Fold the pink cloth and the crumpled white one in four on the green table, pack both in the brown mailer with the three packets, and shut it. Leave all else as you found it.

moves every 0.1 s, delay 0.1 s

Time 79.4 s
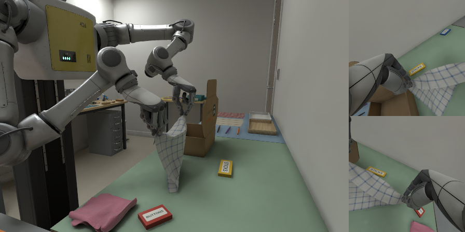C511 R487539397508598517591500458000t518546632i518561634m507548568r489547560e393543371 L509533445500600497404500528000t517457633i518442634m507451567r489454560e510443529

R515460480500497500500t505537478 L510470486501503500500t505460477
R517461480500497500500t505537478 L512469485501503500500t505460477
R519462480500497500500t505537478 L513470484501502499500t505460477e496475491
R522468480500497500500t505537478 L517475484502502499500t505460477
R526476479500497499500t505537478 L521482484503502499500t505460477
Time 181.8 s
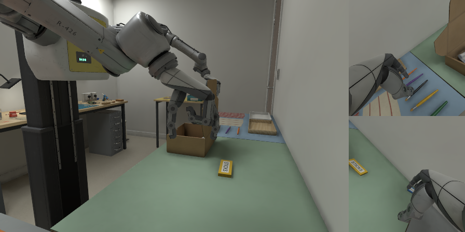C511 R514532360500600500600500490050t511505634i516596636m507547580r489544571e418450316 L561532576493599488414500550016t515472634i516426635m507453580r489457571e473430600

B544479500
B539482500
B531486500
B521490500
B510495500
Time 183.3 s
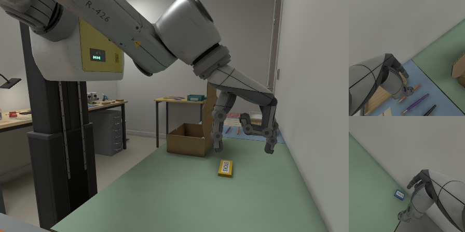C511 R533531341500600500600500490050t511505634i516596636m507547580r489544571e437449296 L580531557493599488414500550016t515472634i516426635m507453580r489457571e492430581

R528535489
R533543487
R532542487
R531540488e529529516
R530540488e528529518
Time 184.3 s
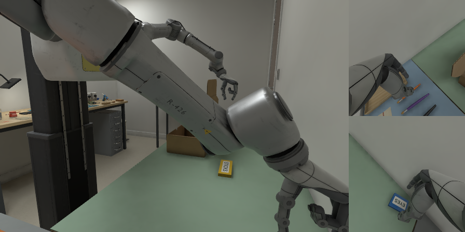C511 R561567331499600501600501491050t511505634i516596636m507547580r489544571e461474310 L580532557493599488414500550016t515472634i516426635m507453580r489457571e492430581

hold
hold
hold
R500500499
hold
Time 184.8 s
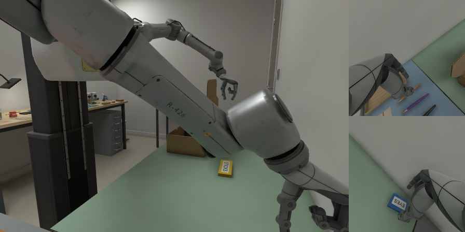C511 R562568330500600500600500490050t511505634i516596636m507547580r489544571e461475311 L580531557493599488414500550016t515472634i516426635m507453580r489457571e492430581

hold
hold
R500512497500498500500
R502524495500497500500
R502528495500497500500
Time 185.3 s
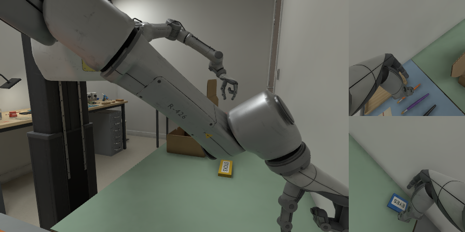C511 R562570329500600500600500492050t511505634i516596636m507547580r489544571e462476311 L580531557493599488414500550016t515472634i516426635m507453580r489457571e492430581

R501525496
R499519497500499499500
R499513499500499499500
R499507499
hold
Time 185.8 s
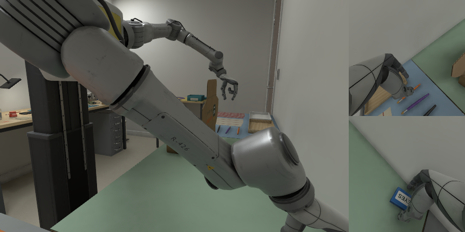C511 R563582328500600500600500495050t511505634i516596636m507547580r489544571e464485316 L580531557493599488414500550016t515472634i516426635m507453580r489457571e492430581

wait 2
Rt500503500i500497500
Rt501504500i500495500
hold
Rt501505500i500495500
Rt501505500i500495500
Ri500494500
Rt501505500
Ri501494500
Rt501504500
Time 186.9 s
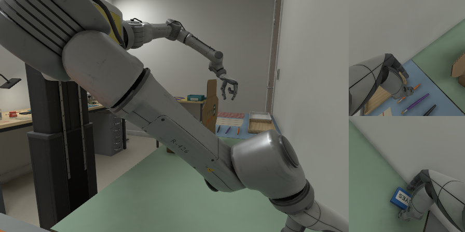C511 R564583328500600500600500495044t512509634i516591635m507547580r489544571e464486316 L580531557493599488414500550016t515472634i516426635m507453580r489457571e492430581

Rt501504500i501494500
hold
Ri500494500
Rt501504500
hold
Ri500495500
Ri500495500
Rt500503500
Ri500495500
hold
Ri500495500
Rt501503500
Ri501495500
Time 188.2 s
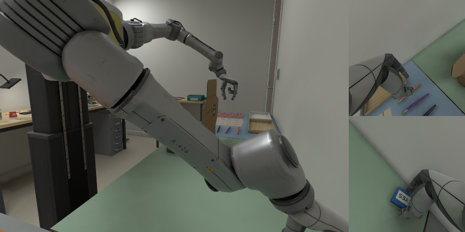C511 R564582328501600500600499496036t513514634i515585635m507547580r489544571e464486316 L580531557493599488414500550016t515472634i516426635m507453580r489457571e492430581

Ri501495500
Rt501503500
hold
Rt500503500i500495500
Rt500503501
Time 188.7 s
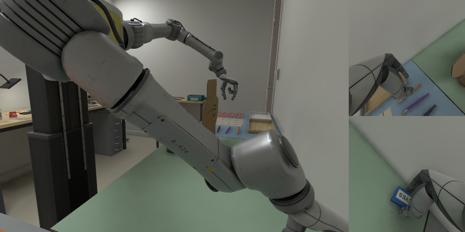C511 R564582328501600500600499495033t513516634i516585635m507547580r489544571e463486316 L580531557493599488414500550016t515472634i516426635m507453580r489457571e492430581

hold
Rt501503500i501494500
Rt500500499i501498500
Rt500504499i501493499
Rt500509499i501490498m500500497r500500497
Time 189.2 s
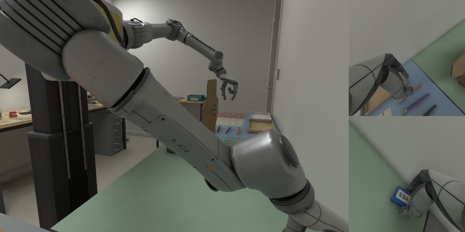C511 R564582328501600500600499495031t513518634i516582636m507547580r489544571e464485316 L580531557493599488414500550016t515472634i516426635m507453580r489457571e492430581

Rt501511499i502488498
Rt500510499m500500496r500500497
Rt500511499i501488499m500500497r500500497
Rt501511498i501488498m500500497r500500497
Rt501511498m500500497r500500497
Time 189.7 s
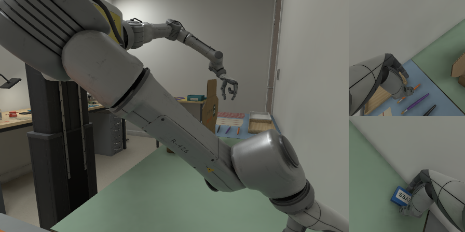C511 R564582328501600500600499495028t513519634i516580635m507547575r489544567e464486316 L580531557493599488414500550016t515472634i516426635m507453580r489457571e492430581

Rt500511498m500500497r500501497
Rt500511498m500500497r500501497
R496495500500504501500t501511499m500500497r500501497
R494484501500511501500
R493473502500516500500t501511499m500501498r500501498e493490491
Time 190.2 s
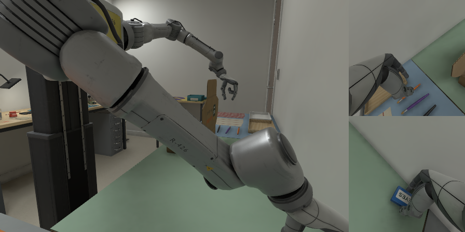C511 R563581328500600500600500491028t513519634i516580635m507547570r489545562e463486316 L580532557493599488414500550016t515472634i516426635m507453580r489457571e492430581

R490466504500517500500
R485463508500514500500
R477461512500509500500t501511498m500501499r500501500
R472461514500505500500
R469462516e484475485
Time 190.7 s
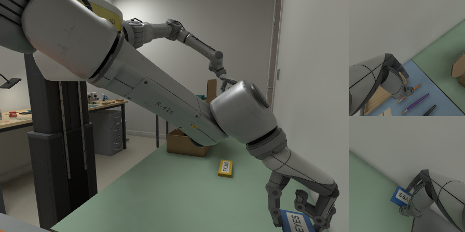C511 R555562332501600500594499466029t513519634i516580635m507548568r489546560e456478308 L580531557493599488414500550016t515472634i516426635m507453580r489457571e492430581

R468463517e484473486
R468464517e485474488
R468464518
R468464518
R475471513
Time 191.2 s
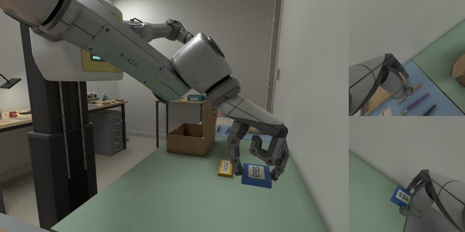C511 R538542342501600499594498466029t513519634i516580635m507549568r489546561e445465300 L580531557493599488414500550016t515472634i516426635m507453580r489457571e492430581

R487487506
R496497501
hold
hold
B499502500
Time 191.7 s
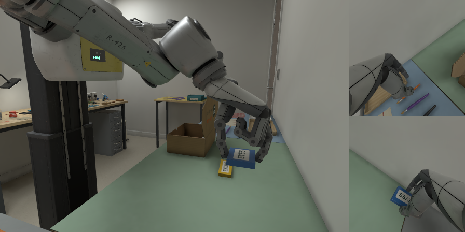C511 R534537344500600500594500466029t513519634i516580635m507549568r489546561e442461298 L580532557493599488414500550016t515472634i516426635m507453580r489457571e492430581

B495507500
B488514500
B482521500
B477529500
B472535500
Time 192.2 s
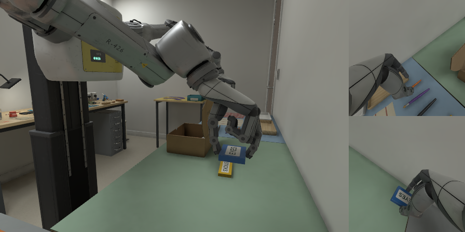C511 R530537352500600500594500466029t513519634i516580635m507549568r489546561e439460305 L577531565493599488414500550016t515472634i516426635m507453580r489457571e490430588

B467540500
B464544500
B461549499
B459551499
B457552500
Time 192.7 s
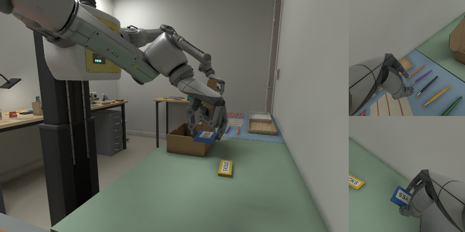C511 R522537378500600500594500466029t513519634i516580635m507549568r489546561e430460333 L568531591493599488414500550016t515472634i516426635m507453580r489457571e480430615

B457552501
B458552500
B460550500
B462547500
B465543500
